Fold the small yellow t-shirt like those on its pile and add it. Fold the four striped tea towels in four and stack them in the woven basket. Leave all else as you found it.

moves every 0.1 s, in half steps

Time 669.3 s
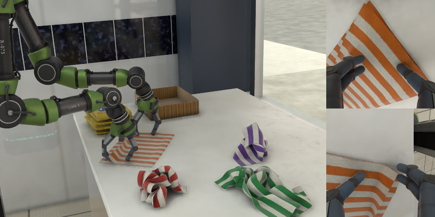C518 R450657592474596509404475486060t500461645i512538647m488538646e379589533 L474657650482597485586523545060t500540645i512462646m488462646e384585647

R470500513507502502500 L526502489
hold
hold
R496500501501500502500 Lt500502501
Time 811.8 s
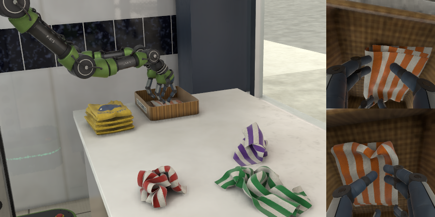C518 R496648733498600505404500472011t500485645i512514646m488513647e408588677 L486649763505599484594501535034t500526645i512475646m488474646e380591755

R509538504 L511538503
R507528502m500501500 L507528502
hold
hold
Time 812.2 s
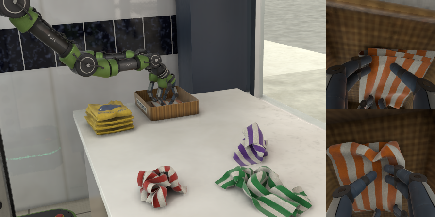C518 R498653733498600505404500472013t500484646i512514647m488514647e410586678 L488654764505599484594501535034t500526645i512475646m488474646e382589755

R498500499
hold
hold
R500498492 L498498499
R502500485 L498500499
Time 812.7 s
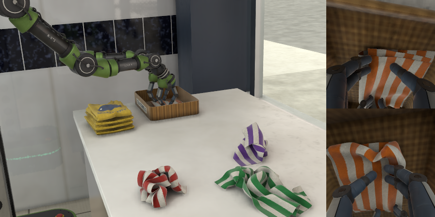C518 R498653733498600505404500472013t500484646i512514647m488514647e409586678 L488654764505599484594501535034t500526645i512475646m488474646e382589755

R504500476 L498502499
R505500474
R505500474 L498502499
R505500474 L498502499
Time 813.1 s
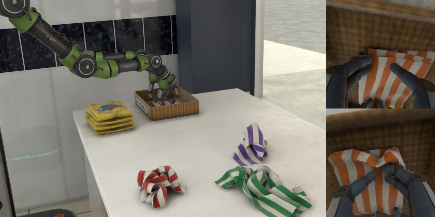C518 R499653730498600505404500472013t500484646i512514647m488514647e409588676 L487655764505599484594501535034t500526645i512475646m488474646e382589755

R505500474
R505500474498500499500
R505500474 L498500499
R506500476496500499500
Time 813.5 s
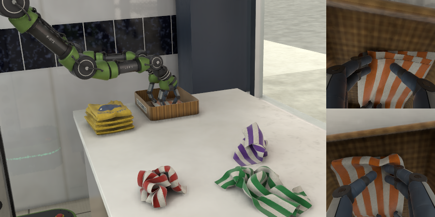C518 R500653726499600505404500472013t500484646i512514647m488514647e409588674 L487655764505599484594501535034t500526645i512475646m488474646e382589755

R506500476495500497500
R506500476493498498500
R505502474
R506502476495500497500
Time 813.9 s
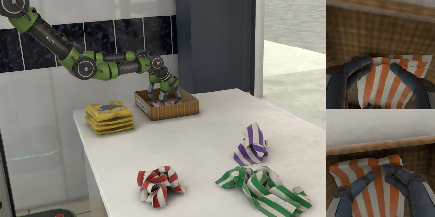C518 R501654722499600502404500472013t500484646i512514647m488514647e409589673 L487655763505599484594501535034t500526645i512475646m488474646e382589755

R503500481
R501498489498500499500
hold
R498498499
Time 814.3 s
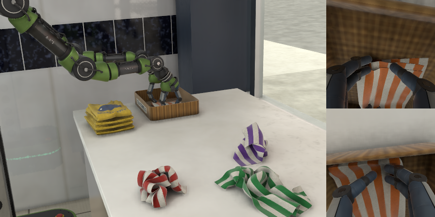C518 R502654720500600500404500472013t500484646i512514647m488514647e409589672 L487655763505599484594501535034t500526645i512475646m488474646e382589755

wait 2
R496470501502502501500t500497500i500503500m500503500 L498468501499500498500t500504500i500495500m500496500
R494442502504504501500t500489500i500512500m500512500 L494440502t500513500i500487500m500488500
R489418499506506500500t500481500i500520500m500520500 L488418501501500496500m500488500
R480414495508506498500t500480500i500521500m500521500 L476414503505498495500
